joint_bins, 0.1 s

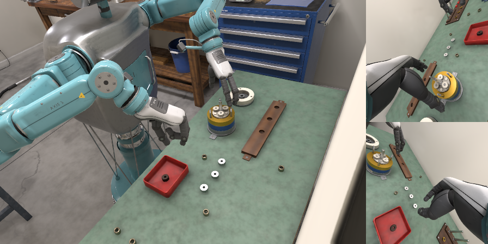R joints 113 81 -84 122 84 -71 28, 474 -330 169, 0 0 -100, 96 27 0, 13, tips 15 27 124, 16 67 126, 7 43 74. L joints 112 14 -93 98 73 -63 49, 514 -65 133, 1 0 -100, -76 65 0, 96, tips 15 12 123, 24 -106 124, 6 -106 125. Torso joints 235. Base. Camera 722 -700 606, -38 66 -65, 91 39 -14

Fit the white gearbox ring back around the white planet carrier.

128 128 128 128 128 128 128 33 128 128 128 128 128 128 128 128 128 128 142 128 134 130 130 121 255 128 128 128 128 128 128 128 128 128 128 128 128 128
